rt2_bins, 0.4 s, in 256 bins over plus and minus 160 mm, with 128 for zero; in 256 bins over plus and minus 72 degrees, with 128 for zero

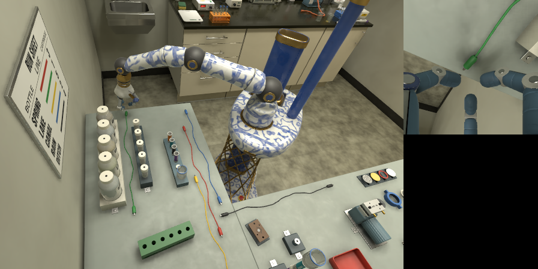R 239 -643 867, -2 -12 -99, 68 -72 8, 29, tips 0 -23 133, 19 11 133, -19 11 133. Base. Camera 920 17 1706, -64 -20 -74, -43 89 13

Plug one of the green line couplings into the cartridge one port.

0 133 127 91 126 126 122 202 128 128 128 128 128 128 128 128 128 128 128 128
